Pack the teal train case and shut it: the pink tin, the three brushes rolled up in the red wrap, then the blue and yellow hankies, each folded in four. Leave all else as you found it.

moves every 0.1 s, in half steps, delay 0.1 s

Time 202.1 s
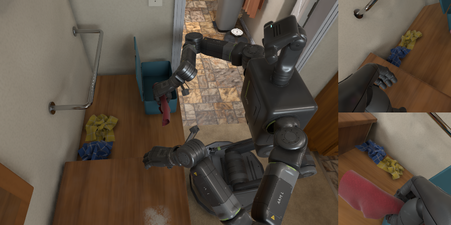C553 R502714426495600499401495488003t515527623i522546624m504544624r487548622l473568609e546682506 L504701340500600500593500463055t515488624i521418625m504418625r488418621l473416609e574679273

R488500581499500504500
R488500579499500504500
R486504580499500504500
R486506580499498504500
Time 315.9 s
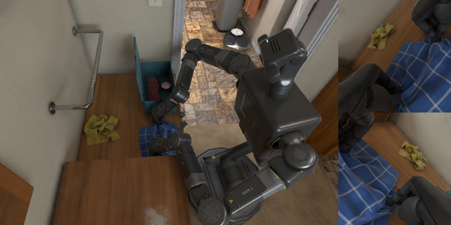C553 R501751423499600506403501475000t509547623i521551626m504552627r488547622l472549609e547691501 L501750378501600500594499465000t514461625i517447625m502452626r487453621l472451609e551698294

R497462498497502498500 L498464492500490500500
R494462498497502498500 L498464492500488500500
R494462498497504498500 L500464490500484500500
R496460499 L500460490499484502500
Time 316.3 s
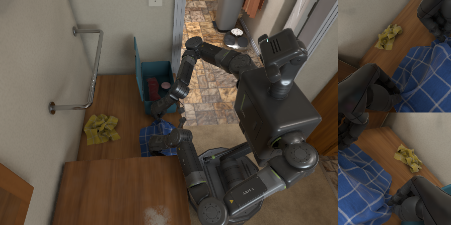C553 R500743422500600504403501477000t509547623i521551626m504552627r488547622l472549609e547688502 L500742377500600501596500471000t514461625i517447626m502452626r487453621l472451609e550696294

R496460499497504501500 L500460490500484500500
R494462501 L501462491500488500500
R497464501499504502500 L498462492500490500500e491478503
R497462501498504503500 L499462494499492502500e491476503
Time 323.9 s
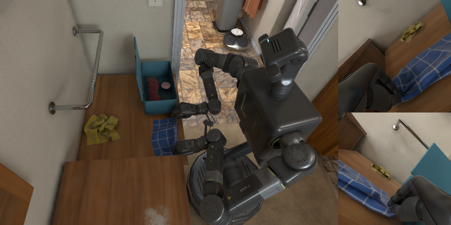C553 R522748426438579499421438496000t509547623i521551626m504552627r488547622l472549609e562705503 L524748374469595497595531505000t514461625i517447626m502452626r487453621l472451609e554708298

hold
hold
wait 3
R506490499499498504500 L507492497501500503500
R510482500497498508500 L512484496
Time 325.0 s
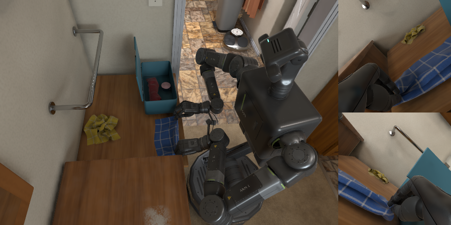C553 R524745426433574497426433496000t509547623i521551626m504552627r488547622l472549609e564704504 L526745374466594498594534505000t514461625i517447626m502452626r487453621l472451609e554708298

R527496499499500512500 L528494495499500504500e499504504
R523496499499500509500 L522496496499500504500e498502506
R513496499 L512496496
hold
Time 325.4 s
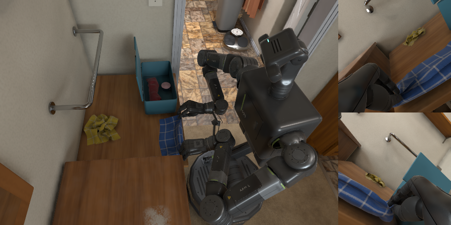C553 R529743426427568496432427497000t509547623i521551626m504552627r488547622l472549609e567707504 L531743373463593498593537505000t514461625i517447626m502452626r487453621l472451609e555708298

L501498498
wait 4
R498498499
hold
hold
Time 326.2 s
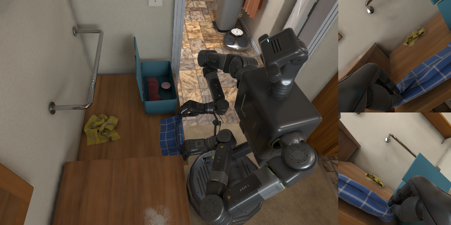C553 R529743426427568496432427497000t509547623i521551626m504552627r488547622l472549609e567707503 L532743373462593498593538505000t514461625i517447626m502452626r487453621l472451609e555709298

R500500500
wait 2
R501498498
hold
B492501500
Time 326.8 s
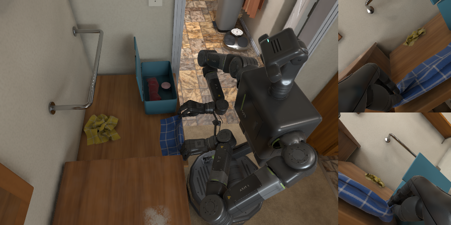C553 R529743426427568496432427497000t509547623i521551626m504552627r488547622l472549609e567707504 L532743373462593498593538505000t514461625i517447626m502452626r487453621l472451609e555709298

B477504500
B462506500
B453508500
B453508500
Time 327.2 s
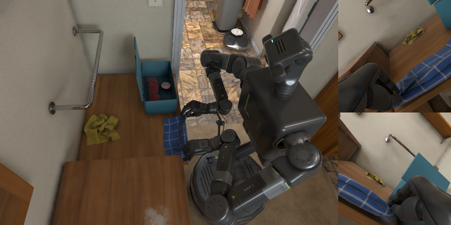C553 R536744427427569496432427497000t509547623i521551626m504552627r488547622l472549609e575707504 L539743373463593498593537505000t514461625i517447626m502452626r487453621l472451609e563709299

B462507500
B476504501
hold
hold
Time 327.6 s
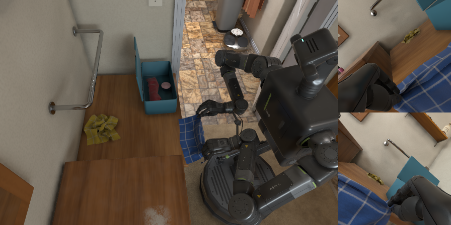C553 R555743428427568496432427497000t509547623i521551626m504552627r488547622l472549609e592707505 L558743374462592498592538505000t514461625i517447626m502452626r487453621l472451609e580709299

hold
hold
hold
hold
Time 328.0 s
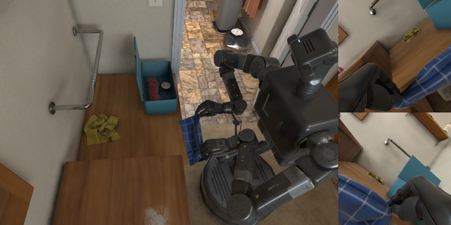C553 R553744428427568496432427497000t509547623i521551626m504552627r488547622l472549609e591707505 L556743374463593498593537505000t514461625i517447626m502452626r487453621l472451609e580709299

hold
hold
hold
hold
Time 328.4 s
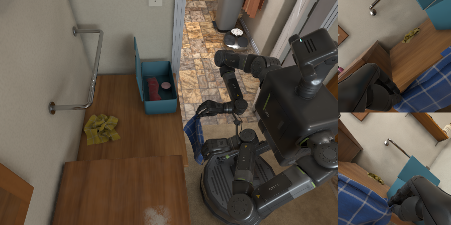C553 R554743428427568496432427497000t509547623i521551626m504552627r488547622l472549609e591707505 L557743374462593498593538505000t514461625i517447626m502452626r487453621l472451609e580709299

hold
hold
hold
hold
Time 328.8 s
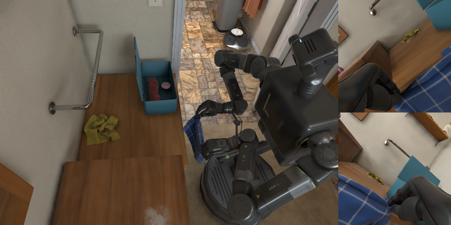C553 R554743428427568496432427497000t509547623i521551626m504552627r488547622l472549609e591707505 L557743374462593498593538505000t514461625i517447626m502452626r487453621l472451609e580709299

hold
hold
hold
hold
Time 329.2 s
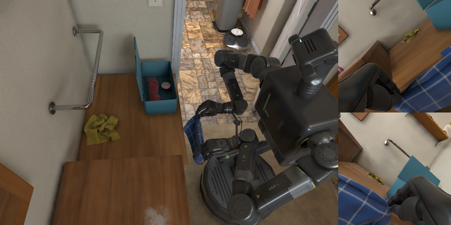C553 R554743428427568496432427497000t509547623i521551626m504552627r488547622l472549609e591707505 L557743374462593498593538505000t514461625i517447626m502452626r487453621l472451609e580709299

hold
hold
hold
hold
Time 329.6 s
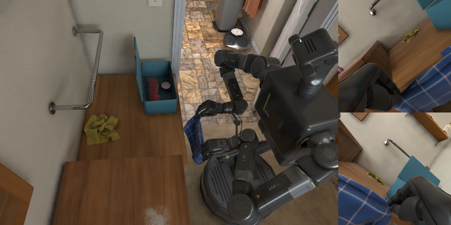C553 R554743428427568496432427497000t509547623i521551626m504552627r488547622l472549609e591707505 L557743374462593498593538505000t514461625i517447626m502452626r487453621l472451609e580709299

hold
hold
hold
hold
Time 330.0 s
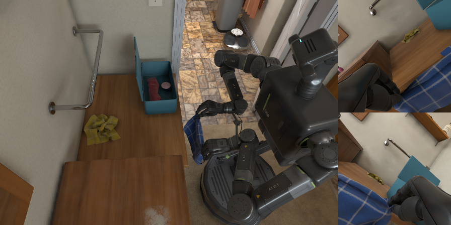C553 R554743428427568496432427497000t509547623i521551626m504552627r488547622l472549609e591707505 L557743374462593498593538505000t514461625i517447626m502452626r487453621l472451609e580709299

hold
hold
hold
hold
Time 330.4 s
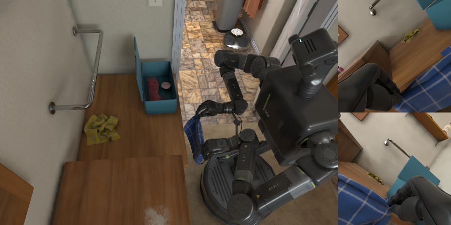C553 R554743428427568496432427497000t509547623i521551626m504552627r488547622l472549609e591707505 L557743374462593498593538505000t514461625i517447626m502452626r487453621l472451609e580709299

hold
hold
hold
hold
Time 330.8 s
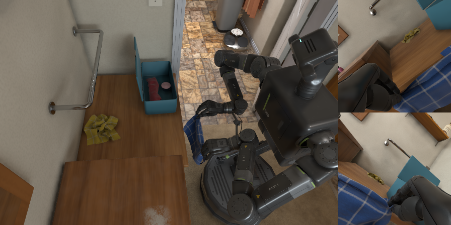C553 R554743428427568496432427497000t509547623i521551626m504552627r488547622l472549609e591707505 L557743374462593498593538505000t514461625i517447626m502452626r487453621l472451609e580709299

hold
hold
R508502498501502503500 L503500499500502500500
R516506498501504503500 L504502498500504500500
R521512497499506504500 L507504497500506500500
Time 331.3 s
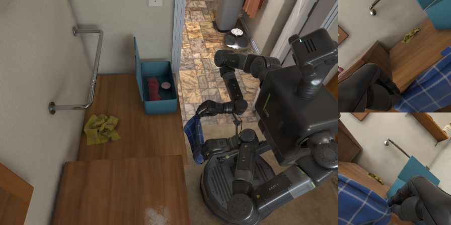C553 R554744428427568496432426497000t509547623i521551626m504552627r488547622l472549609e592707505 L557743374462593498593538504000t514461625i517447626m502452626r487453621l472451609e580709299

R521512497501506506500e520528489 L507506497500506500500
R521512497501506506500e524526490 L506506499500506500500
R516508498501504506500e522518493
R508504498 L503500499
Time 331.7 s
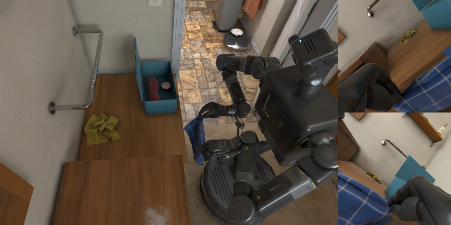C553 R558746428424565499435424499000t509547623i521551626m504552627r488547622l472549609e595712502 L558745374462593499593538500000t514461625i517447626m502452626r487453621l472451609e580708298

hold
hold
hold
hold
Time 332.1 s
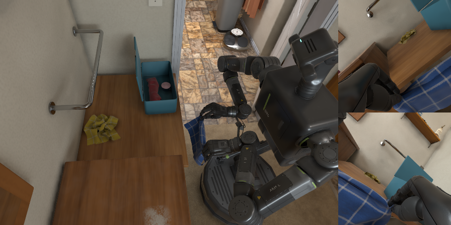C553 R559747428423564500436423500000t509547623i521551626m504552627r488547622l472549609e597714502 L558745374462593499593538500000t514461625i517447626m502452626r487453621l472451609e581708298

hold
hold
hold
hold
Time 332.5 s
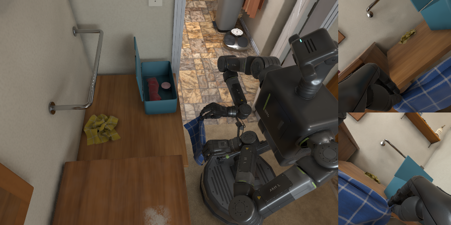C553 R559747428423564500436423500000t509547623i521551626m504552627r488547622l472549609e597714502 L558745374462593499593538500000t514461625i517447626m502452626r487453621l472451609e581708298

hold
hold
hold
hold
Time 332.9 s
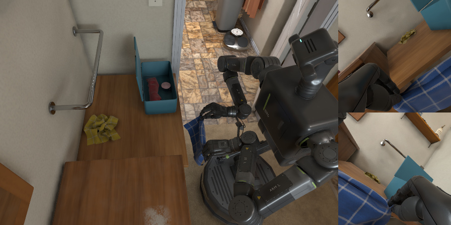C553 R559747428423564500436423500000t509547623i521551626m504552627r488547622l472549609e597714502 L558745374462593499593538500000t514461625i517447626m502452626r487453621l472451609e581708298

hold
R489498498499500494500 L492500497502500497500
R477496499500500490500 L483500496503500492500
R465494498500498486500 L473502496501498488500
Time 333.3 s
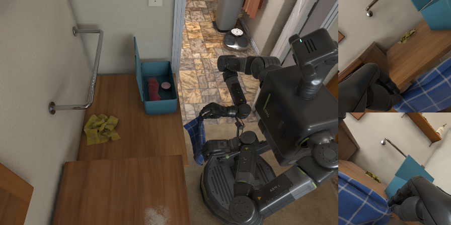C553 R558747428425566500434425500000t509547623i521551626m504552627r488547622l472549609e596713502 L557745374464593500593536500000t514461625i517447626m502452626r487453621l472451609e581708297

R462496496501496484500 L471504497500496486500
R459496496501496481500 L471502497500496486500
R461496497501496481500 L471500497501498484500e492484494
R462494499501498481500 L469498496501498484500e490480493
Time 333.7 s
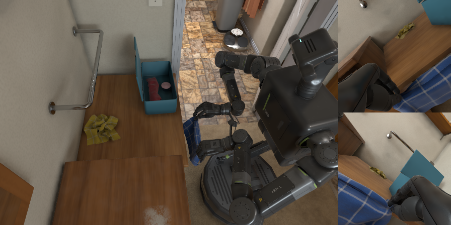C553 R550747427434575498425434498000t509547623i521551626m504552627r488547622l472549609e593708504 L552746374473596499596527502000t514461625i517447626m502452626r487453621l472451609e580707296

R463494497501498481500 L466496496501498484500
R463494497500498478500 L465498498501498484500
R463494497500498478500 L467498499502498482500
R465494498502498479500 L467496499502498482500
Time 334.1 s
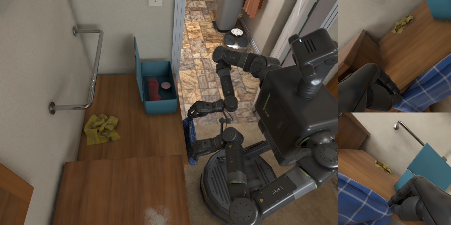C553 R543747427445584498416445497000t509547623i521551626m504552627r488547622l472549609e589703506 L545746374486599500599514504000t514461625i517447626m502452626r487453621l472451609e579703295

R466494496502498479500 L467496499500500483500
R466494496503500478500 L467498499500500483500
R466494496501500477500 L466498501501500481500e486480507
R467494495501500477500 L466496501501500481500
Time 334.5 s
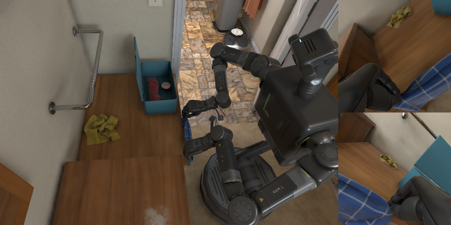C553 R536746426459591499409459496000t509547623i521551626m504552627r488547622l472549609e584699506 L538746374499600500600501505000t514461625i517447626m502452626r487453621l472451609e577701296

R467494495503500478500 L467494499499500480500
R473494494504502481500 L471496500500500483500
R477492494501502484500e475488490 L477496499499500487500
R488494497501500491500 L488498499500500493500
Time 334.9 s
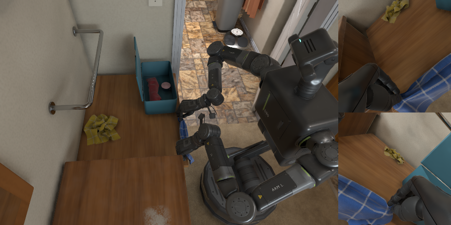C553 R530746426473596500404473496000t509547623i521551626m504552627r488547622l472549609e580696505 L532745374512599500599488505000t514461625i517447626m502452626r487453621l472451609e574697298

hold
hold
R503498499500500500500
hold
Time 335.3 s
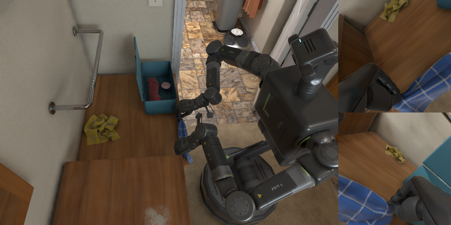C553 R529746426476597500403476495000t509547623i521551626m504552627r488547622l472549609e578695504 L531745374514599500599486505000t514461625i517447626m502452626r487453621l472451609e573697299

R501498498
R495498497501500498500 L494498498499500497500
R483498496501500491500 L484498499498500492500
R470496494502500487500 L472498498498500489500
R464496492503500485500 L465498498499500487500
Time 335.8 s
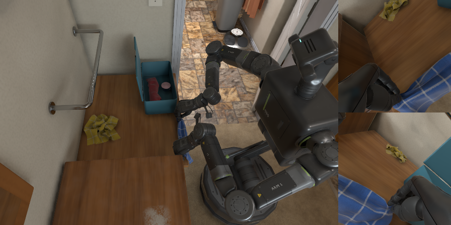C553 R527746425479598501402479495000t509547623i521551626m504552627r488547622l472549609e576695504 L529746374517599499598483505000t514461625i517447626m502452626r487453621l472451609e572696300

R461496490504500483500 L461498497500500486500
R460496492502500482500 L461498497498500484500
R461494493503500485500 L462498499499502487500
R466496494501500488500 L463498497500500490500
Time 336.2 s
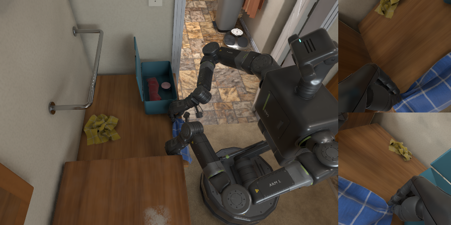C553 R519746424491600503401491495000t509547623i521551626m504552627r488547622l472549609e571695500 L522746374527596498596473505000t514461625i517447626m502452626r487453621l472451609e570694305

R466498494501500491500 L463500497500500493500
R463502494501500491500 L463502497500500493500
R463502494501500491500 L466504496500500493500
R465502495501500491500 L466502496502500494500
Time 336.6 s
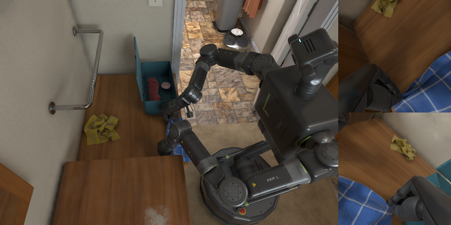C553 R512746423499600504400499495000t509547623i521551626m504552627r488547622l472549609e567695496 L514746374534594498594466505000t514461625i517447626m502452626r487453621l472451609e567692311

R467500495502500494500 L466502496502500494500
R472502495502500494500 L470502499501500496500
R476502496502500494500 L475502498501500496500
R481500496e485496487 L481500496
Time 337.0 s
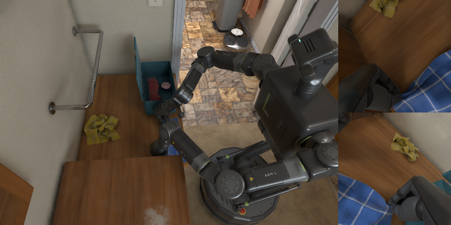C553 R505747422505600505400505495000t509547623i521551626m504552627r488547622l472549609e563696492 L507747373539592498592461504000t514461625i517447626m502452626r487453621l472451609e565691317

R488498497501500498500 L488498497501500498500e493488514
L497498498
R501498498
hold
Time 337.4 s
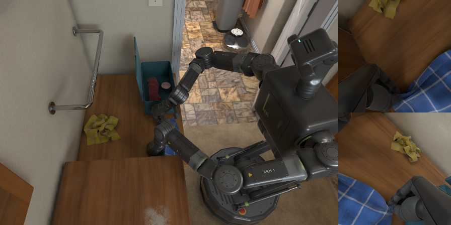C553 R501747422507600506400507495000t509547623i521551626m504552627r488547622l472549609e561695490 L504747373541591499591459504000t514461625i517447626m502452626r487453621l472451609e564689320

L501498498
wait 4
R503496499
L503496499
R503496499
hold
hold
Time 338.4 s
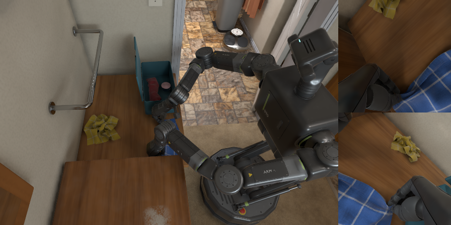C553 R502748422507600506400507495000t509547623i521551626m504552627r488547622l472549609e561695490 L504747373541591499591459504000t514461625i517447626m502452626r487453621l472451609e564689320

R501498498t508519492i498487494m501491495r500502500l499502500 L501498498t504476490i503514495m502506497r500498500l500498500
R498498499t507503498i499500499m500503499r499510501l499507501 L498498499t502491495i503503498m502496499r500490501l498491501e497490505
R497500498t506484501i500513499m500510499r500515501l499519501 L498500499t501509499i503488500m500483501r500485501l499480501e494486505
R496500499t506482502i501517500m500512499r500518501l500521500 L497498498t499516500i501489499m501483500r500483500l501483500e494486505
R496500499t506475502i500518499m500510499r501511499l501515499 L497500498t499519501i501484499m501487499l501488499
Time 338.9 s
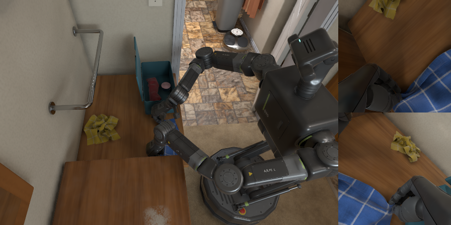C553 R501748422507600506400507495000t509546622i521554626m503557627r487555622l471557610e561695490 L503748373541591499591459504000t516459623i520445625m503447625r487445622l471443610e564688320

R497498498t502485501i500510500m501509499r500508499 L496498499t499511501i501491500m501491499r500491499l501494499
R497498498t501493500i500503500r500504499 Lt500503500m500495500r500495500l500496499
Rt500499500i500499500r500503500 L500498500
Rt500501500m500501500
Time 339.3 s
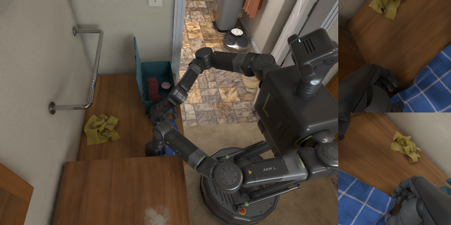C553 R500748422507600506400507495032t515523624i521571625m504569625r488568622l472571609e560695490 L502748373541591499591459504031t515477624i521430625m504431625r487431621l472430609e564687321

Ri500499500 L501498498
hold
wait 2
R499482497502498501500t500494500i500506500m500506500r500507500l500507500 L500480500498500503500
R499468494501496503500t500493500i500507500m500507500r500508500l500508500 L497460501498500506500
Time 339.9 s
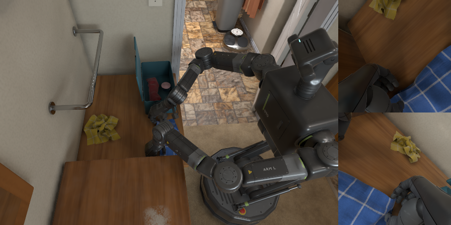C553 R500748422507600506400507495031t515524624i521570625m504570625r488570622l472572609e560695490 L502748373541591499591459504030t515476624i521430625m504431625r487430622l472429609e564687321

R497456493499492504500 L496444502499498509500
R500454493499490502500i500503500 L499442502499500512500
R502454494499488502500 L502436501501502513500
R505458496496484502500 L508432498501506513500
